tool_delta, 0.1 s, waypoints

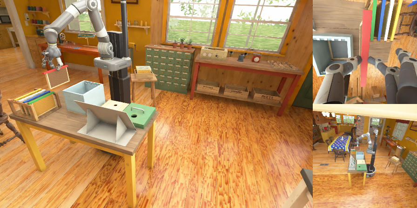R -828 456 1367, -14 99 4, -93 -14 34, 14, tips 0 -20 175, 30 95 176, 0 18 177, -30 100 174. Base. Camera 844, 2 49 87, 100 -4 0

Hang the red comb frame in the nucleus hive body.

R457419491500500497486t500512495i500500500m500482492r500500500 B501500500
